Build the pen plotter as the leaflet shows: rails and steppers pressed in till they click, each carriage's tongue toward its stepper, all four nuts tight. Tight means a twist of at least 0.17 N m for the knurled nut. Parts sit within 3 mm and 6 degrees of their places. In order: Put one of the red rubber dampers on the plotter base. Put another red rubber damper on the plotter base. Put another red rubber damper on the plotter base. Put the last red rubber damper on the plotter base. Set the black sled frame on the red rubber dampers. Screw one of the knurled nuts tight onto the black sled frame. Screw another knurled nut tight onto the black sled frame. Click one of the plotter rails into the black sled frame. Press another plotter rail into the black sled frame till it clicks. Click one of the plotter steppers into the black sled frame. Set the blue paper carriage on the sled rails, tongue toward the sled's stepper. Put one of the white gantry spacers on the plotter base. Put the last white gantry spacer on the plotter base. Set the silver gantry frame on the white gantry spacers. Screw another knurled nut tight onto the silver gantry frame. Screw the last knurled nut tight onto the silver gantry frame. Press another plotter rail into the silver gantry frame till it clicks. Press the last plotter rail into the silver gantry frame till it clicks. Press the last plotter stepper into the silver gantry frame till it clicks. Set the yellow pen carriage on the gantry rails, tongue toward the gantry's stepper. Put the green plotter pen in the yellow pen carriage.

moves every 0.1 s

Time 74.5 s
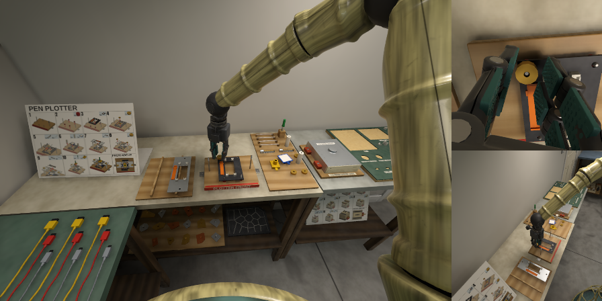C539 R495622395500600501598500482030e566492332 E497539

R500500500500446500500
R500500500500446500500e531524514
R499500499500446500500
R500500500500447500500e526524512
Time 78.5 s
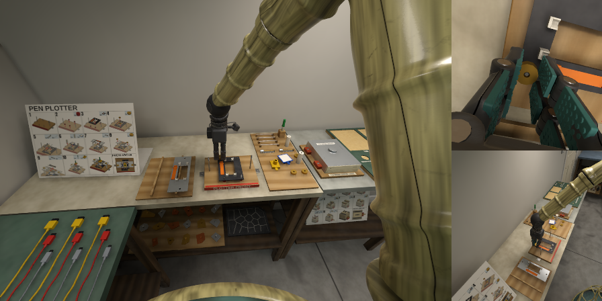C539 R495623395499600500492500400020e543483322 E497539

R500500500500554499500e458493483
R500500500500553499500
R500500500500545499500
R500500500500535499500
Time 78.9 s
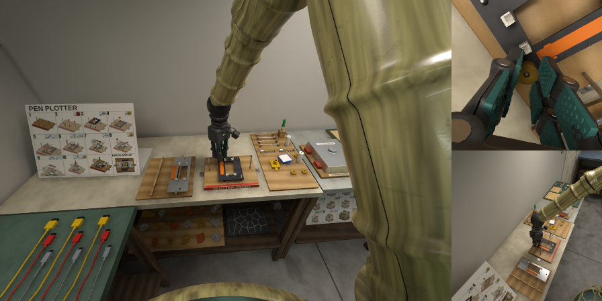C539 R495623395499600500428500431020e526481316 E497539

R500500500500520499500e482500494
hold
R500500500501502500500
hold
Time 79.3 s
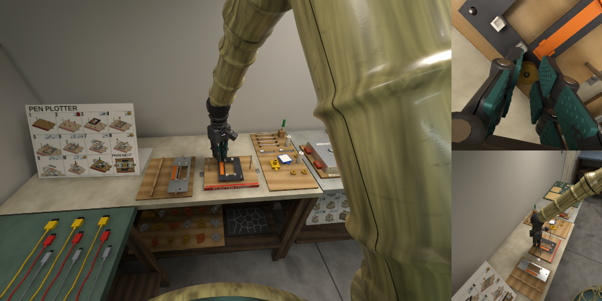C539 R495623395500600501420500440020e521481314 E497539

R500500500500500500515
R500500500500500500510
hold
hold
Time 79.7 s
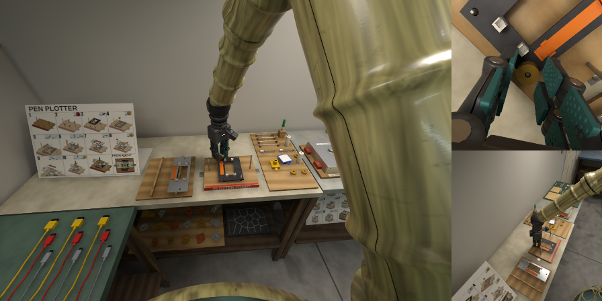C539 R495623395500600501420500440030e521481314 E497539

R499500500500499500500
R500499500500483500500
R500498500500462500500e531500511
R501498500500449500500
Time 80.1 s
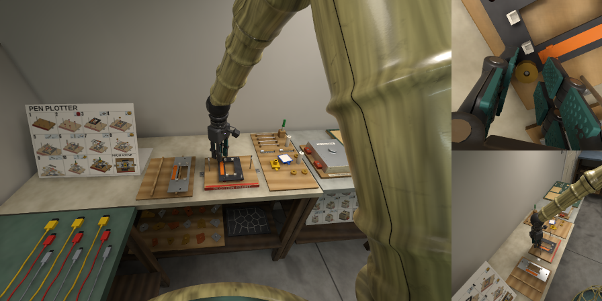C539 R495622395500600501448501415030e527480316 E497539

R501499500500445500500e543504517
R500500500500446500500
R499500500500446500500e542509517
R500500500500446500500
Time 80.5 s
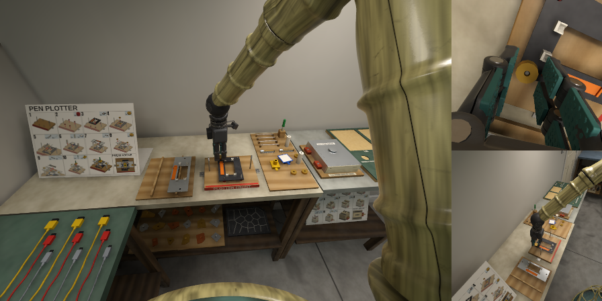C539 R495622395500600501527501404030e545483323 E497539

R500500500500446500500e541514517
R500500500500446500500
R500500500499446500500
R500500499499446500500e537521517
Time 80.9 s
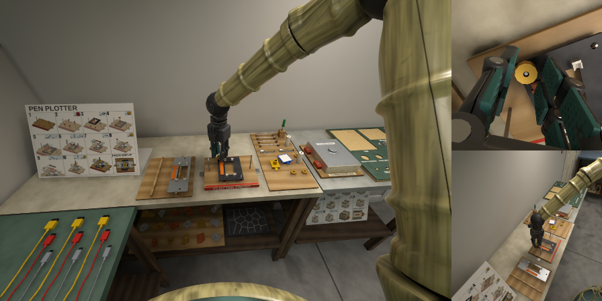C539 R495622395500600500589500454030e562489330 E497539

R499500500500446500500
R500500500500447500500e533523515
R499500500500446500500
R500500500500446500500
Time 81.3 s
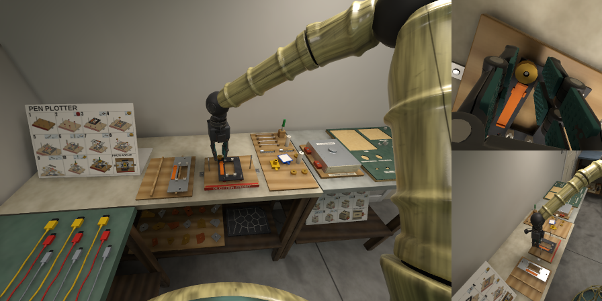C539 R494622395500600501594500533030e576499336 E497539

R500500500500446500500e527525513
R499500499500446500500
R500501500499445500500e522525511
R500501500499446500500
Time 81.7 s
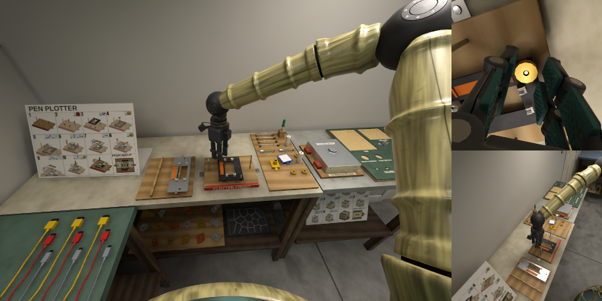C539 R495622395500600500540500592030e587509341 E497539

R499500500500446500500e518523509
R499500500500446500500
R500500500500446500500e515521507
R500501500500454500500
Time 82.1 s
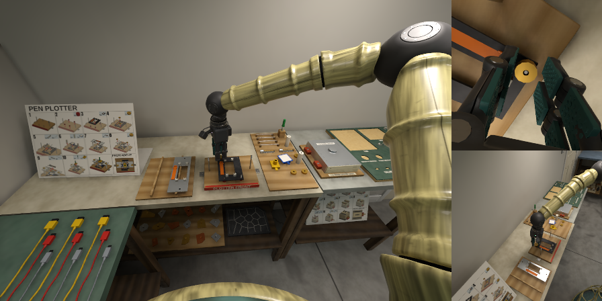C539 R494622395500600500462500593030e593519344 E497539

R500502499500465500500e509515505
R499501499500479500500
R499501500500492500500
hold
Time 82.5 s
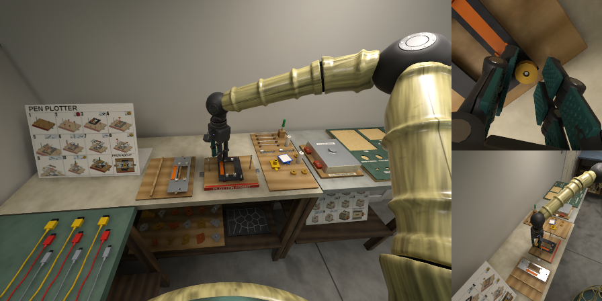C539 R494623395500600500440500580030e596523346 E497539

hold
R500500500500500500470
hold
hold
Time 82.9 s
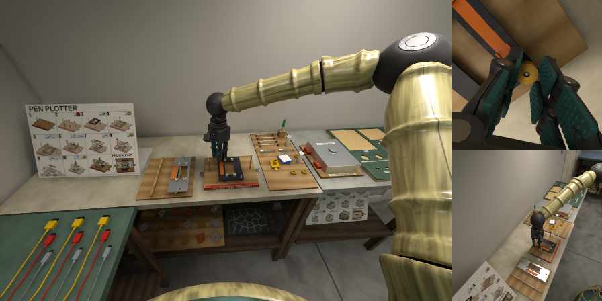C539 R494623395500600500439500580020e596523346 E497539

hold
R500499500500501500500
R500499500500517500500
R500500500500538500500e493486495
R500500500500551500500
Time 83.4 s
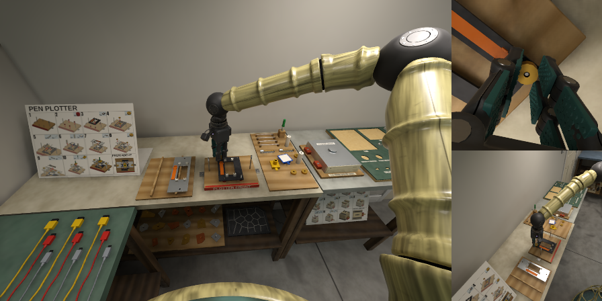C539 R494623395500600500463500593020e594520345 E497539

R500500500501554500500e487480493
R500500500501555500500
R500500500500555500500e484478491
R500500501500554500500
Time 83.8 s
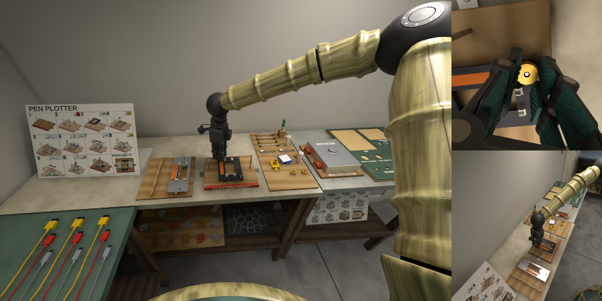C539 R494623395500600500542500591020e588511342 E497539

R500500501500554500500e480477490
R500500501500554499500
R500500500500554499500e475477489
R500500500501555500500
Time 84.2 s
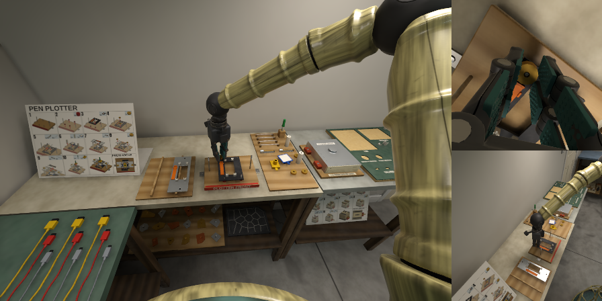C539 R495623395500600500595500532020e578501337 E497539

R500500500501554500500e471477487
R500500500500554500500
R500500500500554500500e467479485
R500500500500554499500
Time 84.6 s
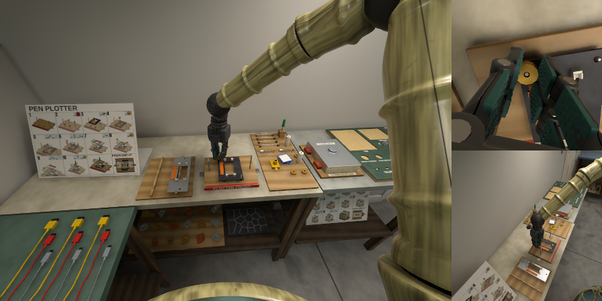C539 R495623395499600500588501453020e566492332 E497539

R500500500500554499500e461481484
R500500500500554499500
R500500500500554499500e459485483
R500500500500554499500
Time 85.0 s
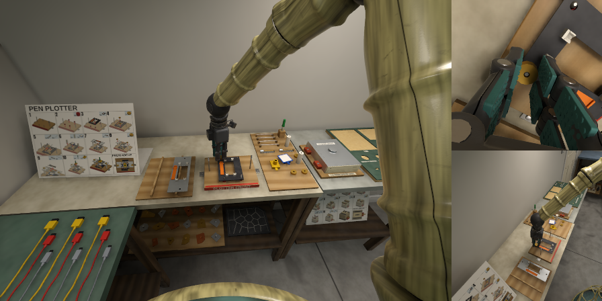C539 R495623395500600500527500404020e549485325 E497539

R500500500501554500500e461490484
R500500500501539499500
R500500500501517499500
R500500500500504500500
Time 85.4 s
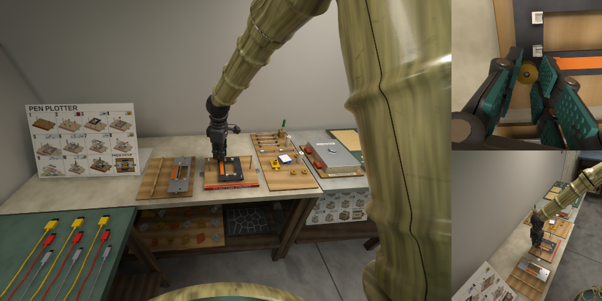C539 R495623395500600501473501404021e537482320 E497539

hold
R500500500500501500515
R500500500500501500509
hold
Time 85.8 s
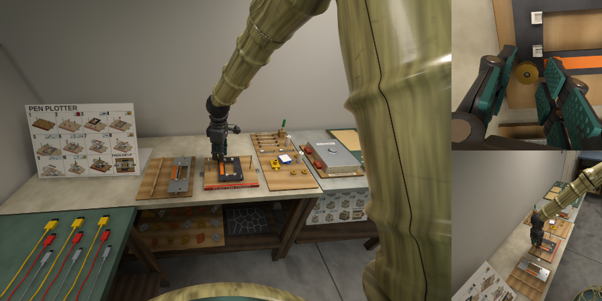C539 R495623395500600501472501404032e537482320 E497539

R500500500
hold
hold
R500494500500496500500
R501487500500489500500
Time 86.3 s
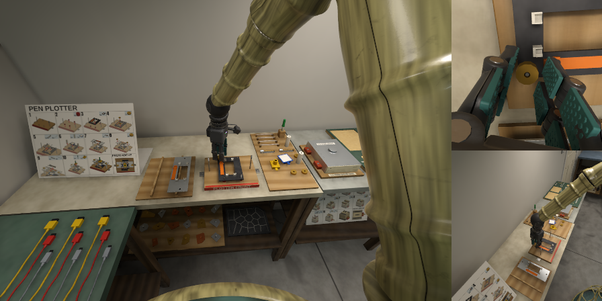C539 R495623395500600501473501404030e538481320 E497539

R508476498500477500500
R518468496500466500500e547490493
R531469495500457500500e564493495
R541477493500451500500e572499496
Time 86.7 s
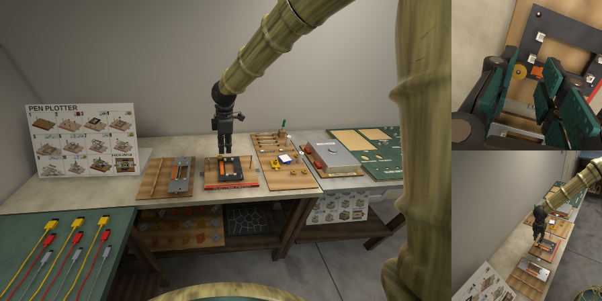C539 R500612394500600501512501401030e556477317 E497539

R548484492499449500500e577504496
R552489490499450500500e579510495
R553494490500451500500e577515493
R551498491500452499500e572519492
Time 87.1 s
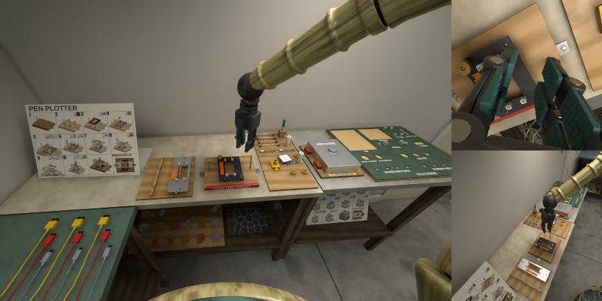C539 R524605389499600501583501444030e590481314 E497539

R545500492500452499500e564523493
R539501493499450499500e560526493
R537500493499450499500e555528493
R538500493500451499500e553529490
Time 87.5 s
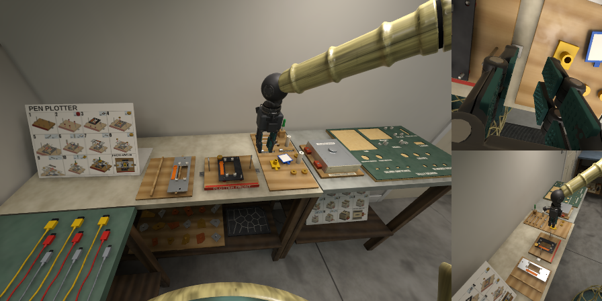C539 R542605386499600501599500515030e617492310 E497539

R542501492500452499500e553530485
R547502491500452499500e554533480
R552505490500453500500e554535476
R554508490499454500500e550536474
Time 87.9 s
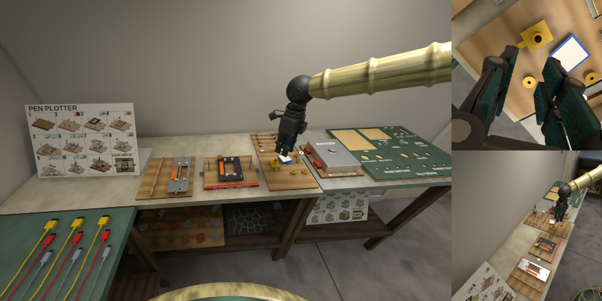C539 R562606382499600501565500576030e641506301 E497539

R551514491499455499500e544538477
R546521491500456499500e539538479
R535527493500463499500e528532486
R524530495500473499500e517525494
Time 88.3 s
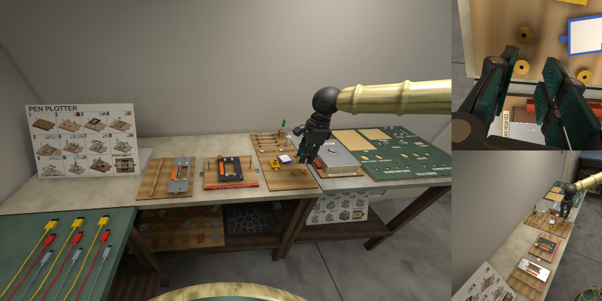C539 R582615379499600501507499600030e658523292 E497539

R512526498500485499500e508516500
R504518499500494499500
R500509499
R499503499
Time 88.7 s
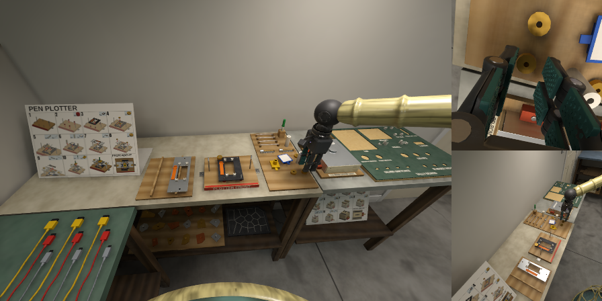C539 R585623378500600500493500600030e660527292 E497539

hold
hold
R499506500
R499512500
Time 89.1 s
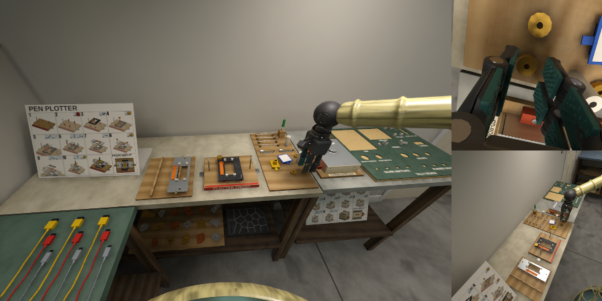C539 R585625378500600500493500600030e660527292 E497539

R499514500
R499512500
R499507499
hold
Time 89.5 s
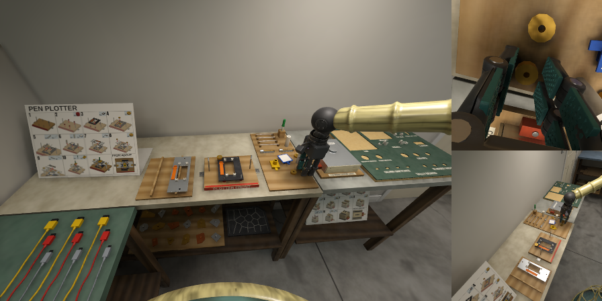C539 R585630378500600500493500600030e660528294 E497539

hold
hold
R499500500500500500470
hold
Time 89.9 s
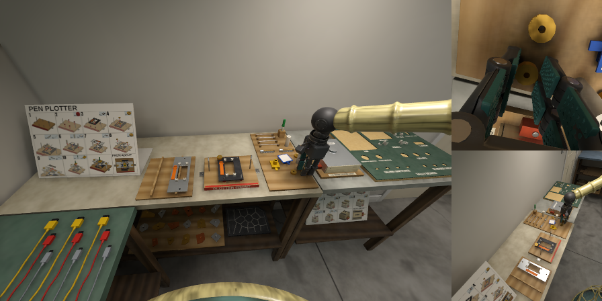C539 R585630378500600500493500600020e660528294 E497539

R500499500
R500499500
hold
hold
R499492500
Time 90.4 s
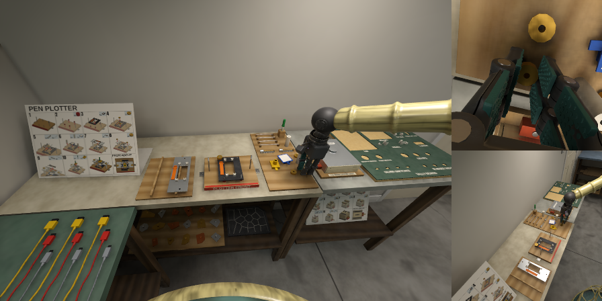C539 R585629378500600500493500600020e660528294 E497539

R499484500500498500500e502499495
R495482499500487500500e502500497
R489485498500474500500e499499501
R478487497500463500500e494496507
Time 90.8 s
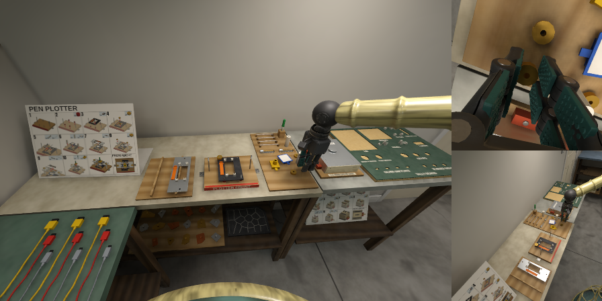C539 R583623378500600501474499596020e660528293 E497539

R466488495500456500500e488494514
R455489493500454500500e483491521
R448492491500454500500e478491526
R447495491500458500500e476491527
